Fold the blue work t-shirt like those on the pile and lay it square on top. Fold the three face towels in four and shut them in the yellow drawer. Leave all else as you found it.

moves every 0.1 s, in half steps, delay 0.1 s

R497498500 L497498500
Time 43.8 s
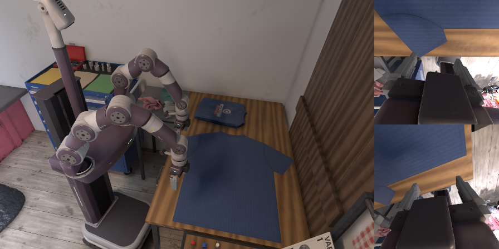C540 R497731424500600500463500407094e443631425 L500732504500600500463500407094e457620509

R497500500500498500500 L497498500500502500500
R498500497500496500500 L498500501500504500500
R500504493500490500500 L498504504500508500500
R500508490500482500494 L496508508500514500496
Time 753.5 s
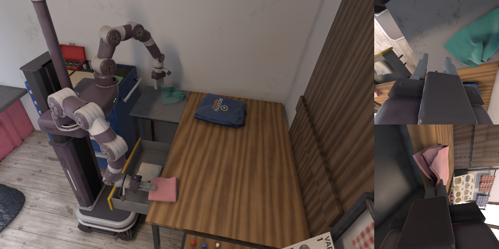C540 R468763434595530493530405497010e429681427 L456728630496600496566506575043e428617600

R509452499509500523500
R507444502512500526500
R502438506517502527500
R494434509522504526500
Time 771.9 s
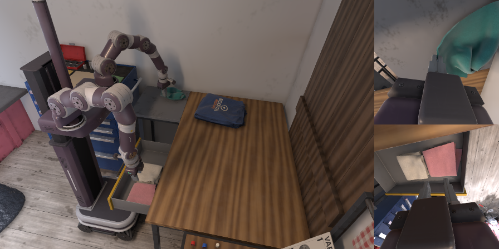C540 R444749444505598519485519403035e440623434 L466749640505600507560491579003e435637606

R500486517507488485500 L502420499504534499500
R501482522507488485500 L502422499504536499500
R501482522508488487500 L502428499504536499500
R501484522508488487500 L503434498504534499500
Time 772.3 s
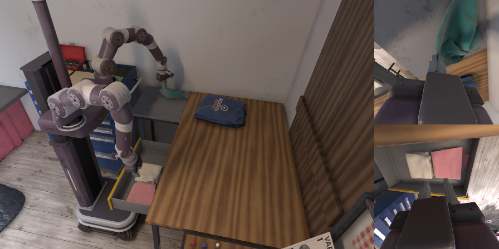C540 R445746448513596524496525403035e438621433 L466731640508599510578488561003e431623602

R501486522508488487500 L502440496506534501500
R500488520508488487500 L502444496506536501500
R500488517508488487500 L502450493506534501500
R502488516508488487500 L503452490506534501500
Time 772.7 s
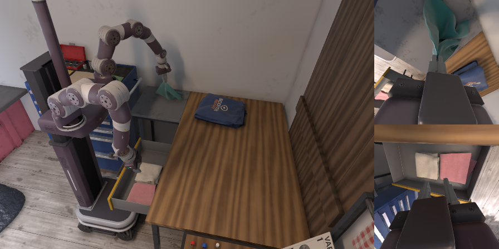C540 R445743453520593531508530405035e437620433 L467719639511599512592486537003e428613598

R500488517508488487500 L501454487506534501500
R500488517508488487500 L501456484506534501500
R500488517508488487500 L501460482507534502500
R500488517508488487500 L500462480507534502500
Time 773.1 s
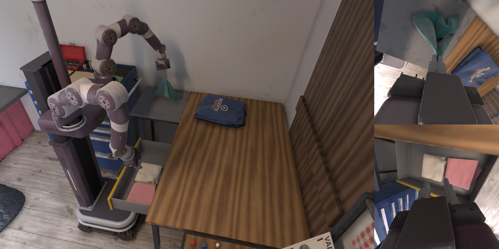C540 R446740457526589538520534408035e436620432 L468709637513598514598485511003e425606593

R500488517508488487500 L500462480506534501500
R500488517508488487500 L499464478506534501500
R499490516508488487500 L499466478506534501500
R499490516505488486500 L501468477506534501500
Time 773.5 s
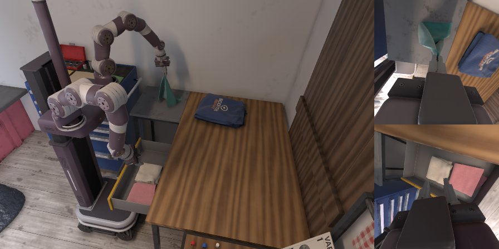C540 R446738461530584546532536412035e436621431 L468701632516598515598486485003e422600588

R502490516505490486500 L501468477506534501500
R502490516508490487500 L499470478506534501500
R500492517509488489500 L501472477506534501500
R500492517506488488500 L500474476504534502500
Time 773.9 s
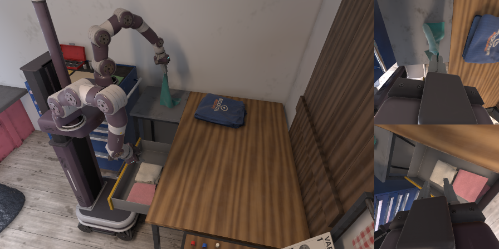C540 R447736464534578552543536417035e435622429 L469695627519597515590489459003e418596583

R502492516506490488500 L498474474503534500500
R500492517506490488500 L499474471503534500500
R499492516506488488500 L498474470504534502500
R499492516508488487500 L498474470504534502500
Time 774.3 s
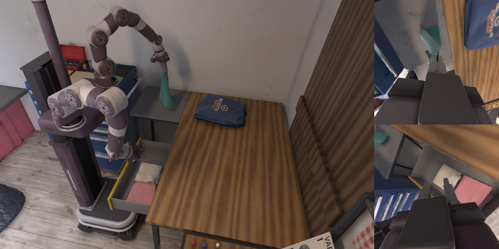C540 R447735468536573558553536423035e436624429 L469689621522597513577491436003e415592579

R501492514508490487500 L498476467504534502500
R502492516506490488500e499508498 L498478467504534502500e489478485
R500492517506490488500e498504504 L497480465504534502500e493474488
R500492517506488488500e495506504 L497480465503536500500e491476487
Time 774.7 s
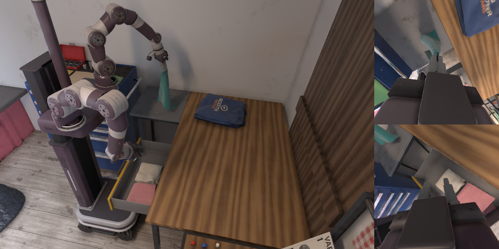C540 R448733472537566565563534430035e436627428 L470684614524597511557495418003e412588575

R499494516506488488500e495504504 L496482464503536500500e489480485
R499494513506490488500e495506504 L496482464504532502500e489482485
R501494512506492491500 L498484470504528502500
R500496510504494492500 L497490475503522500500
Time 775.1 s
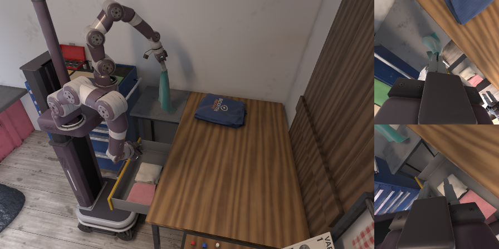C540 R448732475537560571571531437035e435629429 L469681606525597508535499406003e409583571

R498498507504496495500 L497494482500516500500
R498498504502496496500 L497494490500510500500
hold
hold
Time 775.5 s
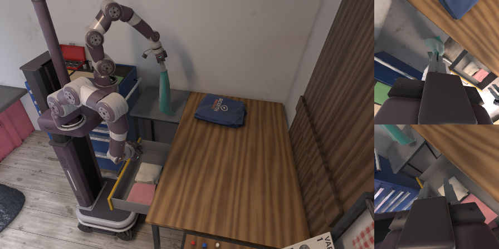C540 R448732477536557574574530440035e435631429 L469680603525597506525500403003e408583569

hold
hold
hold
hold
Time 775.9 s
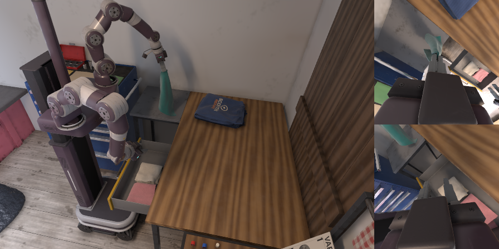C540 R448732477536557574574530440035e435631429 L469680603525597506525500403003e408583569

hold
R498498501 L496498498500504500500
R500498503502498499500 L498498494500508500500
R499496506502498496500 L498494487502514499500
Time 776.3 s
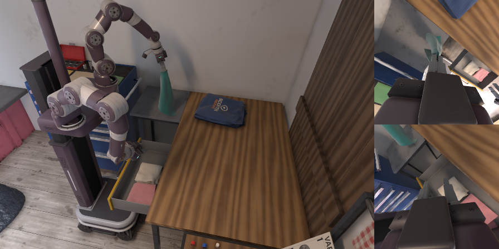C540 R448732477536557574574530440035e435631429 L469680602525597506523500403003e408583569

R498496507502496493500 L496492481502520499500
R499496508504494492500 L494490472503528500500
R499496513504492492500 L495488466503534500500
R499496513504492492500 L497488465500536500500
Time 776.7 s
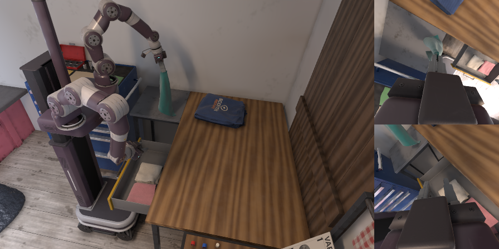C540 R449731479536554576578528444035e436632429 L469678597526597503505502400003e406582567

R501496512504492492500 L497490465500536500500
R501496512506492491500 L496490464503536500500
R499496513506492491500 L495490462503536500500
R499496513506492491500 L495490462500536500500
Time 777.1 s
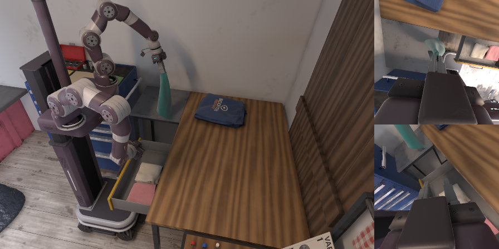C540 R449731482534549581583525450035e437634430 L469676589526597498478504403003e404581565

R499496513503492490500 L494492465500536500500
R499496513503492490500 L494492465502536499500
R499496513506492491500 L494494465503536500500
R500498510506492491500 L493496463503536500500
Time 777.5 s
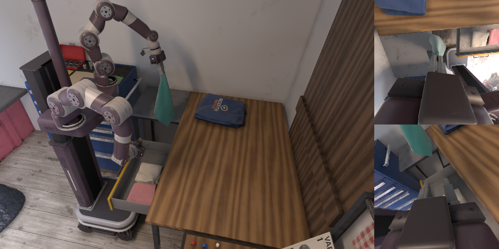C540 R450730484532544584588520456035e438637432 L468675581524597492452505412003e402580563

R500496510504494492500 L493496463500534500500
R500496510504494492500 L493496463500534500500
R498498511506492491500 L493496463502536499500
R498498511504492492500 L493496463499536498500
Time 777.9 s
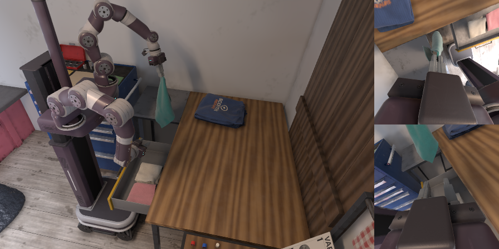C540 R450730487530538587591516462035e439639433 L467674573521597488430507429003e401580561

R500496510502494493500 L492498461498536497500
R501496512504494492500 L492498461496536495500
R500498510504494492500 L492498461496536495500
R500498510504494492500 L493498463498536497500
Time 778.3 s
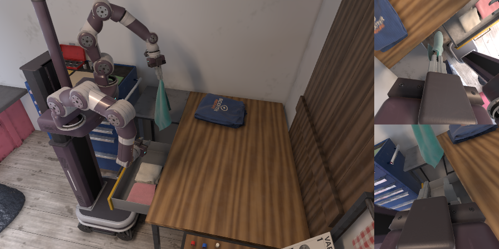C540 R450730489527534590594512468035e440641434 L466674564519596482413508451003e400580560

R498496511504494492500 L492498461496536498500
R498498511502494493500 L490498463495536496500
R500498510502494493500 L490498463496536495500
R500496510504492492500 L489498461498536497500
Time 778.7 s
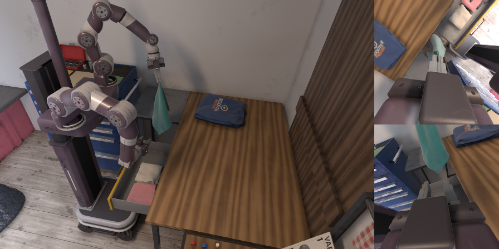C540 R451730492524531592596508473035e441643436 L465674555516595475403510476003e400580559

R499498508504492492500 L491498460498534497500
R499498508502494493500 L491498460496534495500
R500498510504494495500 L490498463496534495500
R499498508504496495500 L490498470498530497500
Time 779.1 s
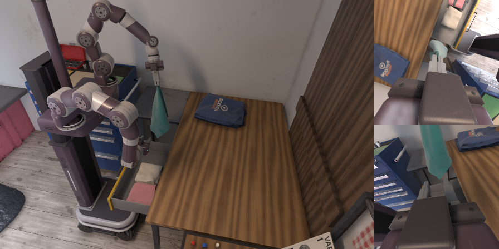C540 R451729494520527594598503478035e442645437 L463674546511595470401513503003e400580558

R499498506504496495500 L492498476497524500500
R498498504 L493498483497516500500
R498498504500498497500 L496498491499508498500
R498498501 Le526472501
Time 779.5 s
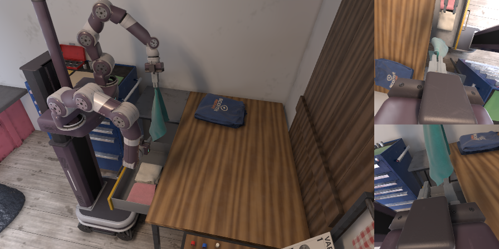C540 R451729495518524595598501481035e443647438 L462674541507594467403514518003e402580558

L497500500500502500500
hold
hold
hold
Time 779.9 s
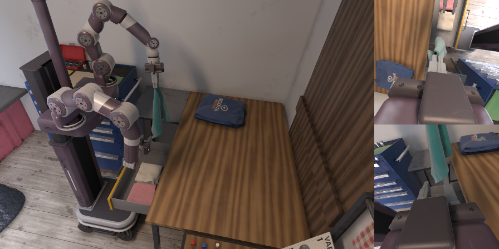C540 R451729495518524595598500481035e443647438 L462674541507594467403514519003e402580558

hold
hold
hold
hold
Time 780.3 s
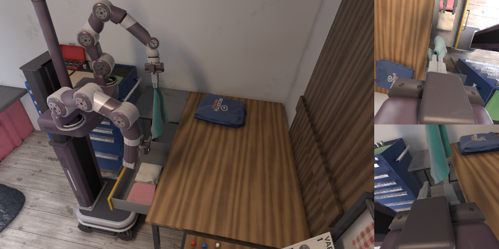C540 R451729495518524595598500481035e443647438 L462674541507594467403514519003e402580558

hold
hold
hold
hold
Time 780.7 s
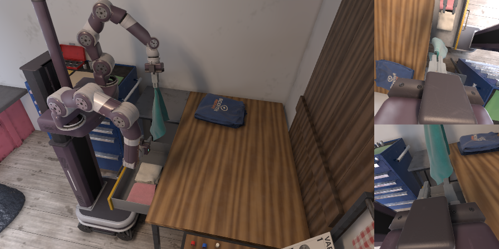C540 R451729495518524595598500481035e443647438 L462674541507594467403514519003e402580558

hold
hold
B500494500
B500483500
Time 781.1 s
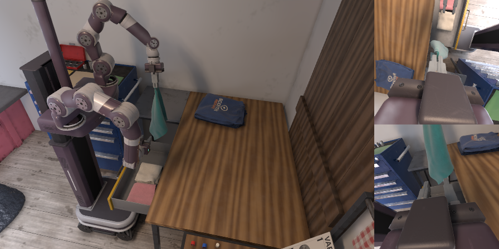C540 R451729495518524595598500481035e443647438 L462674541507594467403514519003e402580558

B501470500
B501459499
B501450499
L496496495 B501443500
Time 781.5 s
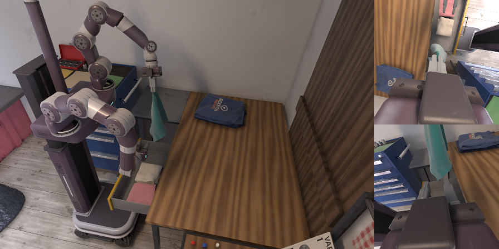C540 R449729480518524595598500481035e440647426 L460675526507594467403514519003e400580546

B501440500
B501439499
B501441499
B501445500
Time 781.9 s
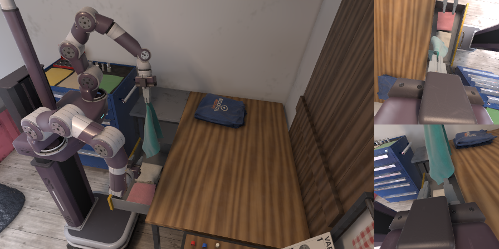C540 R444729453519524595598500481035e436647400 L455674500507594467403514519003e395580520

B501453500
B501463499
B500475499
B500488500
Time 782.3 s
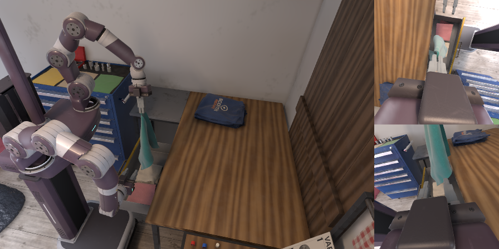C540 R441729433519524595598500481035e432647380 L452674480507594468403514520003e392580499

hold
hold
hold
hold
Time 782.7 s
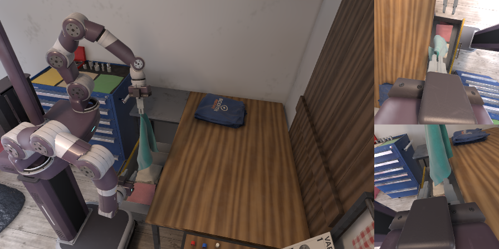C540 R441729433519524595598500481035e432647377 L452674480507594467403514519003e391580496

hold
hold
hold
hold
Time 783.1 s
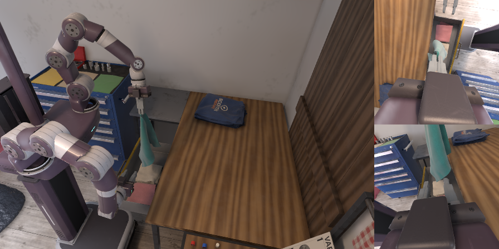C540 R441729433519524595598500481035e432647376 L452674479507594467403514520003e391580496

hold
hold
hold
hold
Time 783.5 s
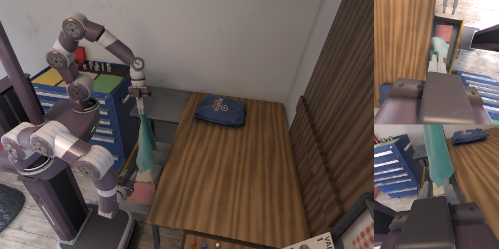C540 R441729433519524595598500481035e432647377 L452674479507594467403514520003e391580496

hold
hold
hold
hold
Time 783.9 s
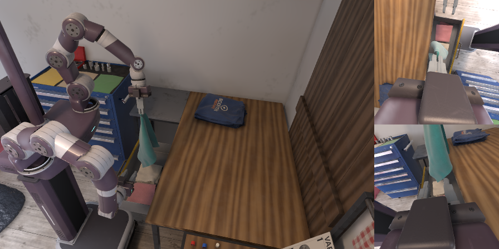C540 R441729433519524595598500481035e432647377 L452674479507594467403514520003e391580496

hold
hold
hold
hold
